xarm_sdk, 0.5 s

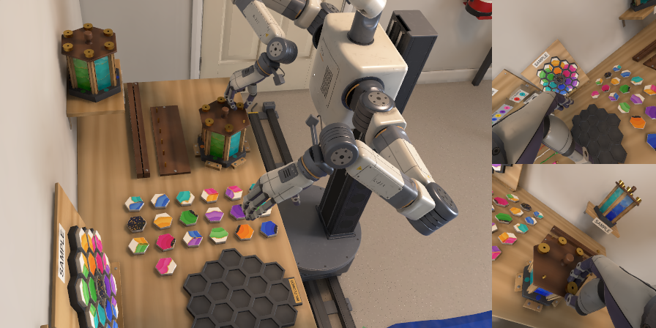R 387 5 163, 0 1 -100, 99 -12 0, 18, tips 14 30 124, 24 63 125, 6 63 125, -10 42 56, -22 42 51. L 429 499 308, 0 0 -100, -100 0 0, 96, tips 15 12 123, 21 -106 124, 4 -106 125, -13 -107 122, -28 -104 102. Base. Camera 723 1140 1197, -22 -64 -74, -97 21 11
right.set_servo_cartesian([387.5, 4.6, 162.6, -179.8, -0.5, 83.3])
right.set_gripper_position(161)
right.move_thumb(14.4, 30.1, 123.9)
right.move_index(23.8, 63.3, 124.9)
right.move_middle(5.5, 63.4, 124.8)
right.move_ring(-10.3, 42.2, 56.0)
right.move_little(-21.8, 41.7, 50.6)
left.set_servo_cartesian([428.9, 498.8, 307.8, 180.0, 0.0, -90.0])
left.set_gripper_position(850)
left.move_thumb(15.1, 12.0, 123.1)
left.move_index(21.1, -105.7, 124.2)
left.move_middle(4.0, -106.2, 125.3)
left.move_ring(-12.5, -106.9, 121.5)
left.move_little(-28.1, -104.4, 102.2)
base.move(0.0, 0.0, 0.0)

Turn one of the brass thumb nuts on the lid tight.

right.set_servo_cartesian([387.7, 4.3, 162.9, -180.1, 0.0, 20.4])
right.set_gripper_position(32)
right.move_thumb(16.2, 37.7, 122.3)
right.move_index(23.5, 60.0, 124.1)
right.move_middle(5.5, 59.9, 123.5)
right.move_ring(-10.6, 42.2, 55.9)
right.move_little(-21.3, 41.3, 51.2)
left.set_servo_cartesian([429.2, 498.9, 307.8, 180.0, 0.0, -90.0])
